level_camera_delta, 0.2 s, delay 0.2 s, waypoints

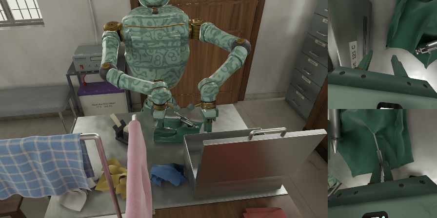R -36 738 858, 0 100 0, -18 0 -98, 9. L 181 713 784, 1 96 -30, -4 30 95, 54. Base. Camera 769, -2 59 81, 100 3 0

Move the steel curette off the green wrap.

R500500500501500499491 L457462546528501510542
